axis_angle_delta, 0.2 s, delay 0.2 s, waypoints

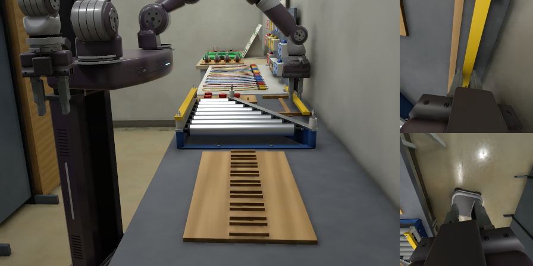R 103 -444 147, 0 0 -100, -92 -40 0, 40. L 543 338 37, 0 0 -100, 97 24 0, 19. Base. Camera 674 -1123 325, -32 91 -28, 95 32 -3

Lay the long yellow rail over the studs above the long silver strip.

right position: -0.1 -0.1 0.0; rotation: 0.67 -0.74 -0.12 0.1
left position: -1.8 -7.1 3.7; rotation: -0.01 0.05 1.00 6.1; gripper: 0.0
base: -0.1 0.1 0.0
